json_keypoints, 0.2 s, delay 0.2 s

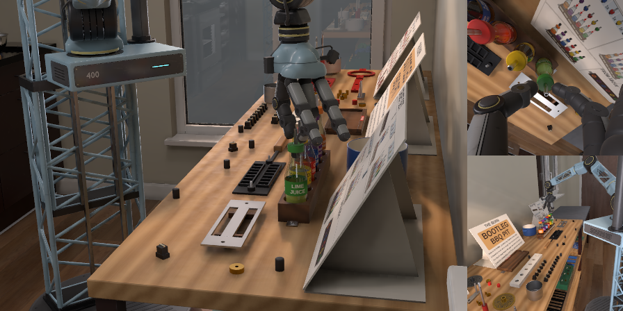R 881 88 185, 4 0 -100, 99 -12 4, 21, tips 0 -23 176, 30 122 160, 0 21 178, -30 123 159. Base. Camera 1930 -724 546, -81 51 -30, 54 84 -3
{"arm": {"points": [876.8, 88.5, 305.4, 860.8, 90.9, 184.8, 901.4, 85.9, 186.2], "thumb": [0.0, -23.4, 175.8], "index": [30.3, 121.8, 159.7], "middle": [0.0, 20.8, 177.6], "ring": [-30.3, 123.0, 158.6]}, "base": [0.0, 0.0, 0.000]}

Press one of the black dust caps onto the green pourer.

{"arm": {"points": [896.5, 64.9, 340.5, 878.3, 71.4, 219.6, 925.7, 62.1, 221.7], "thumb": [0.0, -27.4, 175.8], "index": [30.3, 125.1, 157.1], "middle": [0.0, 24.8, 177.6], "ring": [-30.3, 124.8, 157.5]}}
